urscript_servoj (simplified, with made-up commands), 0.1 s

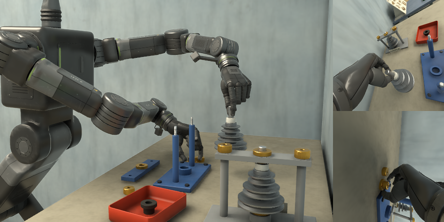R joints 59 -18 -95 71 3 -101 44, 443 141 824, 37 -62 -69, 87 49 2, 22, tips 15 21 124, 15 73 126, 6 44 74, -10 40 66, -21 39 60. L joints 102 31 -104 78 115 -43 -23, 586 66 998, 4 -8 -100, -49 87 -9, 1, tips 17 -37 124, 16 -60 125, 7 -45 63, -10 -43 56, -22 -42 51. Torso joints 293. Base. Camera 781 -1010 1168, -34 93 -15, 94 35 -1
right: servoj([1.0302, -0.3176, -1.6615, 1.2405, 0.0447, -1.7563, 0.7611])
right: rq_move(198)
right: set_thumb([0.015, 0.021, 0.124])
right: set_index([0.015, 0.073, 0.126])
right: set_middle([0.006, 0.044, 0.074])
right: set_ring([-0.010, 0.040, 0.066])
right: set_little([-0.021, 0.039, 0.060])
left: servoj([1.7824, 0.5452, -1.8146, 1.3584, 2.0116, -0.7494, -0.3973])
left: rq_move(252)
left: set_thumb([0.017, -0.037, 0.124])
left: set_index([0.016, -0.060, 0.125])
left: set_middle([0.007, -0.045, 0.063])
left: set_ring([-0.010, -0.043, 0.056])
left: set_little([-0.022, -0.042, 0.051])
set_torso([0.293])
set_base([0.000, 0.000, 0.0000])

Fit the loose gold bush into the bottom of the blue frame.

right: servoj([1.0297, -0.3172, -1.6624, 1.2428, 0.0435, -1.7577, 0.7621])
right: rq_move(210)
right: set_thumb([0.015, 0.025, 0.124])
right: set_index([0.015, 0.069, 0.126])
right: set_ring([-0.010, 0.040, 0.065])
right: set_little([-0.021, 0.038, 0.059])
left: servoj([1.7912, 0.5479, -1.8116, 1.3622, 2.0144, -0.7550, -0.3936])
left: rq_move(255)
left: set_thumb([0.022, -0.078, 0.099])
left: set_index([0.025, -0.021, 0.100])
left: set_middle([0.007, -0.045, 0.062])
